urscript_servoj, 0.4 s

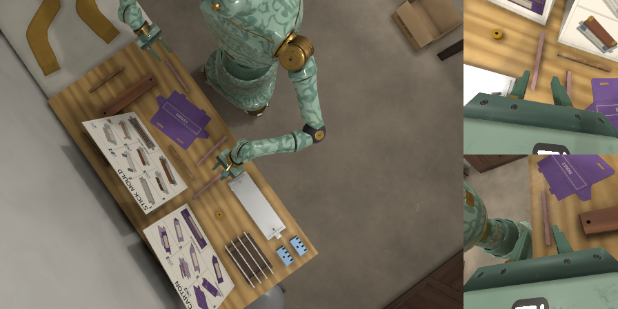R joints 0 82 -13 133 -89 53 -64, 336 -220 88, 9 71 -69, 98 -20 -8, 44. L joints 49 53 -42 110 -158 80 9, 585 287 90, 61 -12 -78, -20 -98 0, 44. Torso joints 275. Base. Camera 559 317 1528, -5 -3 -100, -62 78 1
servoj([-0.0002, 1.4387, -0.2350, 2.3269, -1.5448, 0.9245, -1.1170]) # right
rq_move(152) # right
servoj([0.8508, 0.9302, -0.7385, 1.9113, -2.7625, 1.3989, 0.1545]) # left
rq_move(154) # left
set_torso([0.275])
set_base([0.000, 0.000, 0.0000])

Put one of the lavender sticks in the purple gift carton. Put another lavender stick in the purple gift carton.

servoj([-0.0939, 1.5459, -0.1662, 2.3614, -1.4320, 0.7977, -1.1290]) # right
servoj([0.8767, 0.9533, -0.7364, 1.9464, -2.7555, 1.4176, 0.1653]) # left
set_torso([0.255])
